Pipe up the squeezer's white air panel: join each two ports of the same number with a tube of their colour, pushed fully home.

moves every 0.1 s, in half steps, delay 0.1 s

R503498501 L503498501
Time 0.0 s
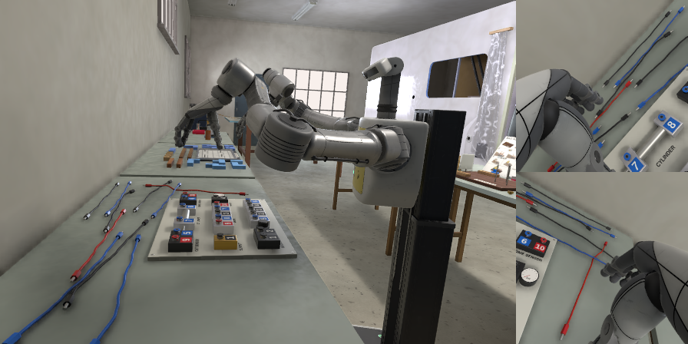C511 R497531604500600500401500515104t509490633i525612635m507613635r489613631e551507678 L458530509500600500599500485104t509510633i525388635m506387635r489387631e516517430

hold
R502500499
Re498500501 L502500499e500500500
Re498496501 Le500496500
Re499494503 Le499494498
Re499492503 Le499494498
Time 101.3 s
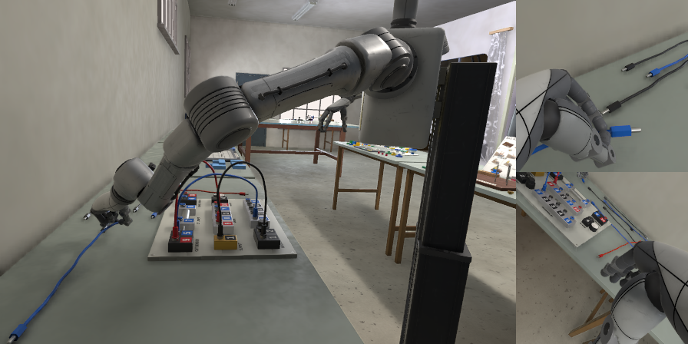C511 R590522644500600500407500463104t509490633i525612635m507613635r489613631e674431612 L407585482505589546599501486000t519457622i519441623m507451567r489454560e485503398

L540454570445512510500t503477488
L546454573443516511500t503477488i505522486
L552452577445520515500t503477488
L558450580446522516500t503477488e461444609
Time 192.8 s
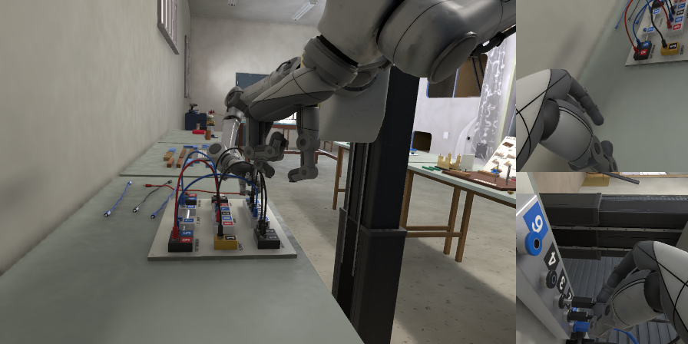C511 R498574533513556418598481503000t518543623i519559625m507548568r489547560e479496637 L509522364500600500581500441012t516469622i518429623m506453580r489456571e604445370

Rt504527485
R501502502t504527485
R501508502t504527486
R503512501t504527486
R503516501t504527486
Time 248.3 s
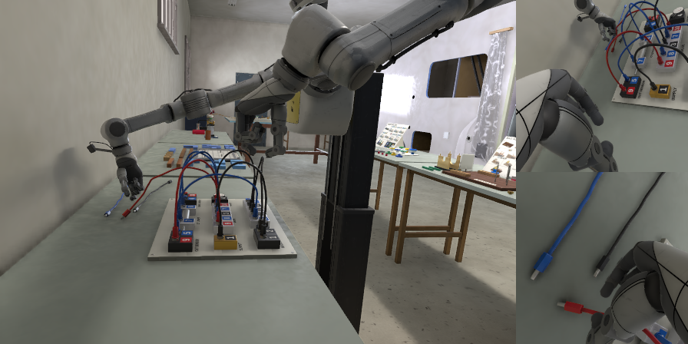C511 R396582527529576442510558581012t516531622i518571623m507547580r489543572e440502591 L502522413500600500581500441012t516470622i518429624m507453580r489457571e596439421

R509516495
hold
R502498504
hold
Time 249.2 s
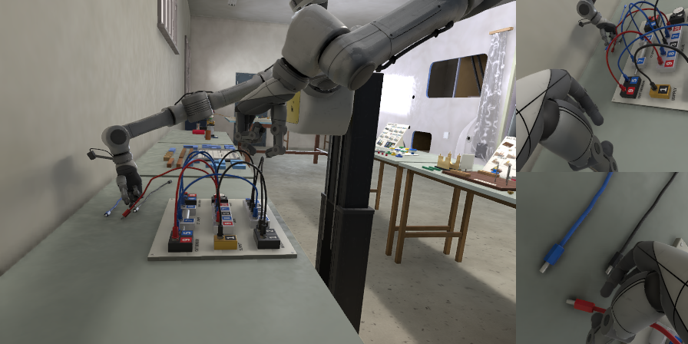C511 R397587524530577444506557582012t516531622i518571623m507547580r489543572e443504584 L502522413500600500581500441012t516470622i518429624m507453580r489457571e596439420

R514508497i500499500
R513506498502500499500t500505499i500495498m500500499r500500499
R509504500t500500501i500499500m500500501r500501500
Rt500502501i500498501m500500501
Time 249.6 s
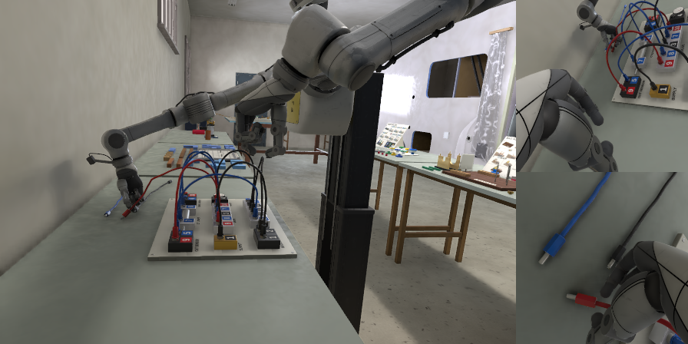C511 R399590523533577445507556583010t517532622i518570623m507547580r489543571e445505579 L502522413500600500581500441012t516470622i518429624m507453580r489457571e596439420

Rt500508498i501493498m500500499r500500499
R504496504t500501500i500500501m500501500r500499500
Rt500502500i500499500
Rt500503501i500497501r500500501
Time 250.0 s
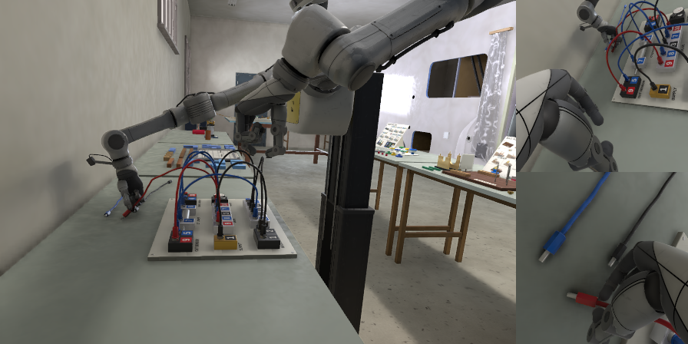C511 R399590522533577445507555583003t518537621i519565622m507547579r489543571e446505578 L502522413500600500581500441012t516470622i518429624m507453580r489457571e596439420

hold
Rt501505500i501495500
Rt501505500i501495500
Rt501505500
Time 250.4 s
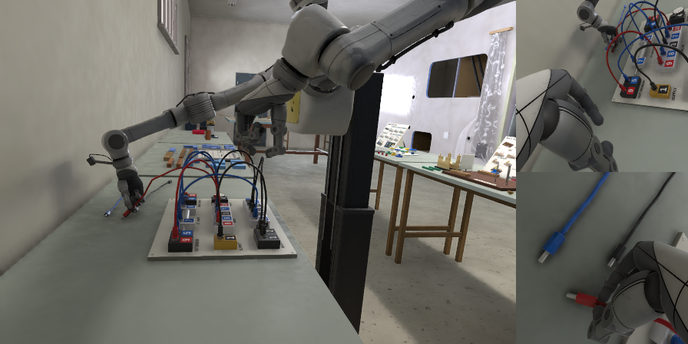C511 R399590522533577445507555583000t518540622i519562624m507547580r489543572e446505578 L502522413500600500581500441012t516470622i518429624m507453580r489457571e596439420

Rt501505500i500495500
Rt501506499i500494499
Rt500503499i500498499
Rt501511496i502490495m500500499r500500498
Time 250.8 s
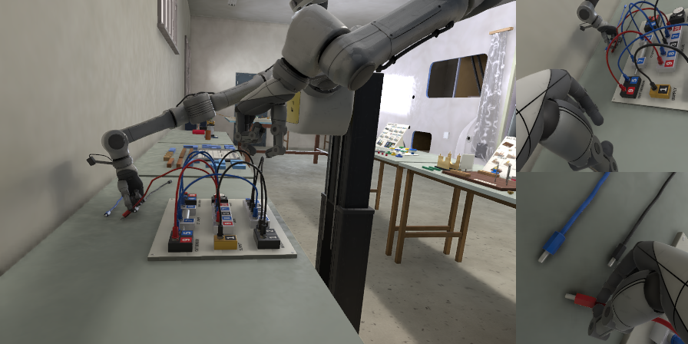C511 R399590522533577445507555583000t518542624i519560625m507547580r489543572e446505578 L502522413500600500581500441012t516470622i518429624m507453580r489457571e596439420

Rt502516493i503486492m500500496r500500497
Rt502515494r500500497
Rt502515494m500500497r500500497
Rt502514494m500500497r500500497
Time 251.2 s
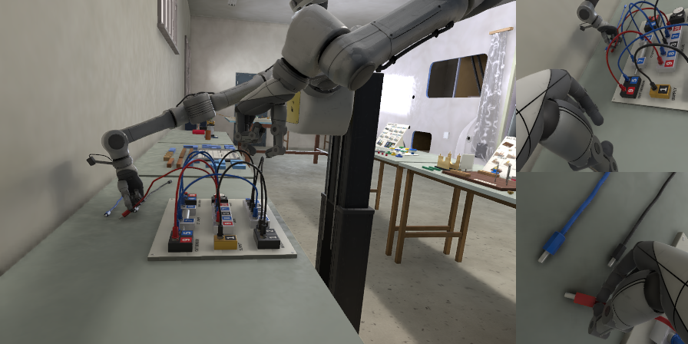C511 R399590522533577445507555583000t518543623i520560625m507548577r489543569e446505578 L502522413500600500581500441012t516470622i518429624m507453580r489457571e596439420

Rt502514493m500500497r500500497
Rt502515493i502485492m500500497r500501497
Rt502515493m500500497r500501497
Rt502516493m500500497r500501497
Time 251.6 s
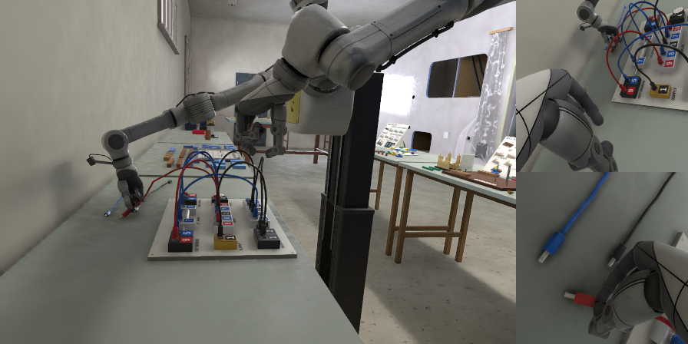C511 R399590522533577445507555583000t518544623i520560625m507548573r489544565e446505578 L502522413500600500581500441012t516470622i518429624m507453580r489457571e596439420

R504496504t502516492i502484491m500500497r500501497
R507494505t502517492i502483491m500500497
Rt502517491i502483490m500501498r500501498
Rt502518491m500501498r500501499
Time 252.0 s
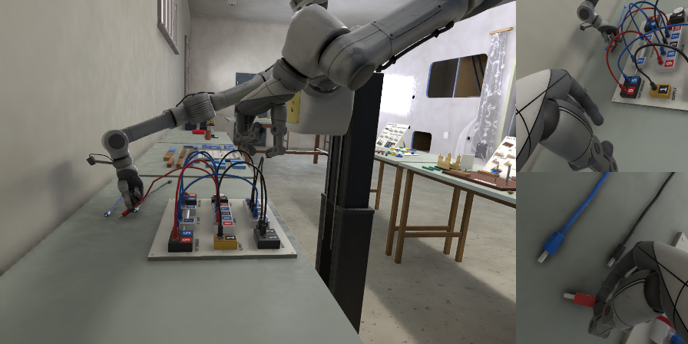C511 R399590522533577445507555583000t518544623i521560625m507548569r489545561e445505579 L502522413500600500581500441012t516470622i518429624m507453580r489457571e596439420

Rt502518491i502482490r500501499
Rt502519491
R503492505t502520491i503482489
R499474512499502498500t502520491i503482489
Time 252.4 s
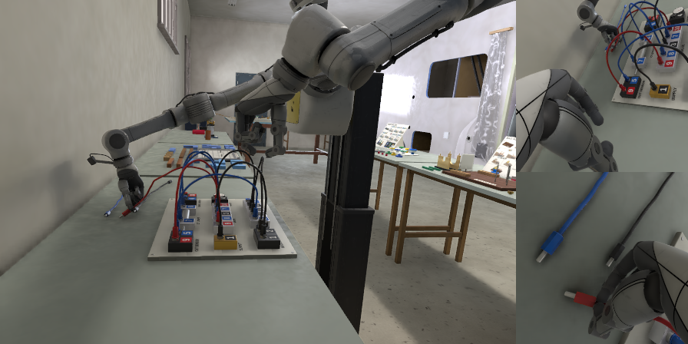C511 R400590523533577445507555583000t518543623i520559624m507549567r489546560e445505580 L502522413500600500581500441012t516470622i518429624m507453580r489457571e596439420

R498456523499506494500t503521490i504481488
R506448544499514485500t503521490
R520452562498522474500t503523488i504479486
R535464574498528465500t503526487i505477485
